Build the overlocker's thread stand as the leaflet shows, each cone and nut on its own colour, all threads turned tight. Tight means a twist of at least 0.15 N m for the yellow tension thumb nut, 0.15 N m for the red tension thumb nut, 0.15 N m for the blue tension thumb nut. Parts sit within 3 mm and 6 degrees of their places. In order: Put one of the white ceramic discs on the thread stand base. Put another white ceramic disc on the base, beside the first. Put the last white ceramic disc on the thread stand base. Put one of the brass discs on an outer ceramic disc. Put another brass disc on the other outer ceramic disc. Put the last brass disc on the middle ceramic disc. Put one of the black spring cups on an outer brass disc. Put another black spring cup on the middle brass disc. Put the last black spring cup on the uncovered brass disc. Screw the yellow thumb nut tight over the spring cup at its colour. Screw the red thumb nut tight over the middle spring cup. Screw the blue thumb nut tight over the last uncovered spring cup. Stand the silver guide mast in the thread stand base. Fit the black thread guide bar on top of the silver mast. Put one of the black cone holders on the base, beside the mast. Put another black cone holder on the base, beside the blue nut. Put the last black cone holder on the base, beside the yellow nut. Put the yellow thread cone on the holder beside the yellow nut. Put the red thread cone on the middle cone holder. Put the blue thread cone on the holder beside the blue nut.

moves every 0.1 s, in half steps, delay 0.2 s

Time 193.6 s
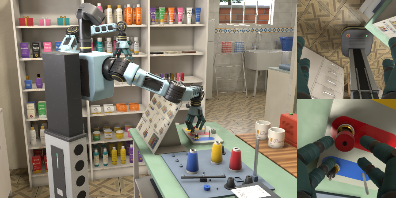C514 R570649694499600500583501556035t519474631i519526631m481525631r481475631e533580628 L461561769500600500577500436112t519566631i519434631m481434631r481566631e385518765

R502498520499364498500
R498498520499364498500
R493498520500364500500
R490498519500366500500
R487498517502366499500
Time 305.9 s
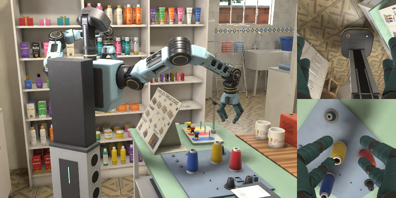C514 R600612613507599511581501442036t519474631i519526631m481526631r481474631e533527575 L441567746500600500592500460112t519566631i519434631m481434631r481566631e369525721

R499522367502534496500
R500524368502534496500
R500524368500534496500e484514477
R499528371500530496500e491520480
R499534374500528496500
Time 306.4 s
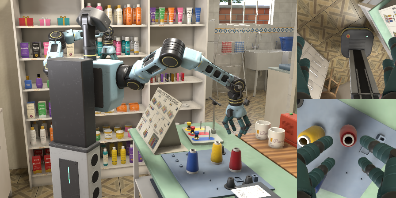C514 R600617583513599511561501421036t519474631i519526631m481526631r481474631e525529567 L441567746500600500592500460112t519566631i519434631m481434631r481566631e370525721

R499554383500526496500
R500574396500524496500
R501594421499518498500
R499604447499510498500
R500592472
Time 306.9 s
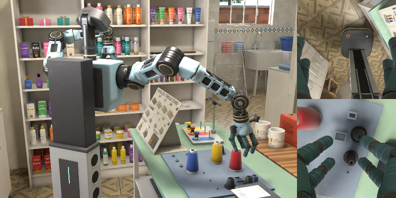C514 R600628556518598509542501409036t519474631i519526631m481526631r481474631e524537562 L441567746500600500592500460112t519566631i519434631m481434631r481566631e370525721

R498568489
R499538498
hold
hold
hold
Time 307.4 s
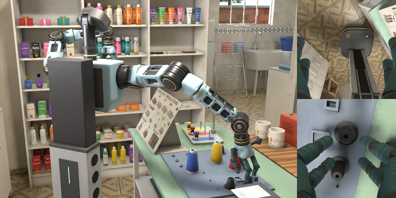C514 R600647548519598509538501408036t519474631i519526631m481526631r481474631e528550561 L441567746500600500592500460112t519566631i519434631m481434631r481566631e370525721

hold
Re492514491
Re477526481
Re468544472
Re463552473
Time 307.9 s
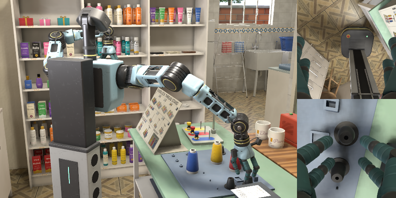C514 R600647548519598508538500408036t519474631i519526631m481526631r481474631e528551561 L441567746500600500592500460112t519566631i519434631m481434631r481566631e370525721

Re465560476 Le500502500
Re467566482
Re472570488
Re478558494
hold
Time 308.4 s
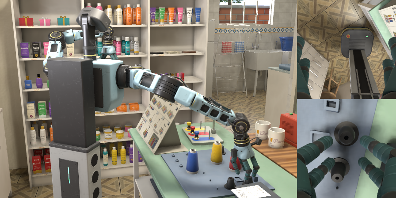C514 R600647548519598508539500408036t519474631i519526631m481526631r481474631e520563555 L441567746500600500592500460112t519566631i519434631m481434631r481566631e370525721

hold
hold
hold
R498512501
R498524501
R498528501
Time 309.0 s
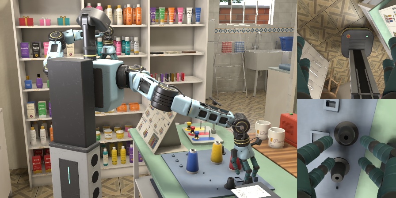C514 R600647548519598508538500408036t519474631i519526631m481526631r481474631e518570554 L441567746500600500592500460112t519566631i519434631m481434631r481566631e370525721

R497526499
R497520499
R497516499
R499510498
hold
